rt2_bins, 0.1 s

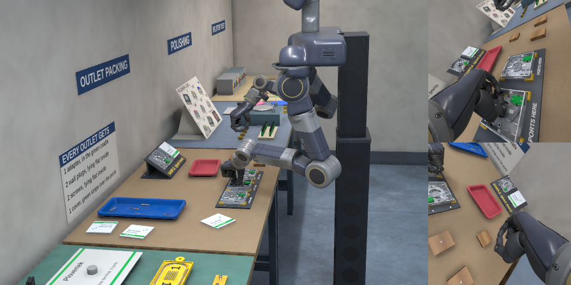R 346 -397 126, 1 0 -100, 87 49 0, 0, tips 17 39 106, 19 51 108, 6 43 69, -10 41 61, -21 40 55. L 318 -63 14, 6 -22 -97, -60 77 -21, 1, tips 18 -35 106, 20 -56 108, 6 -44 65, -10 -43 58, -21 -41 52. Base. Camera -10 1887 756, 20 -94 -28, -98 -19 -4

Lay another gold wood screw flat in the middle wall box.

0 128 128 128 128 128 128 255 128 128 128 128 128 128 128 128 128 128 128 128 128 128 128 128 128 128 128 128 128 246 128 128 128 128 128 128 128 128 129 128 129 129 128 128 128 128 128 128
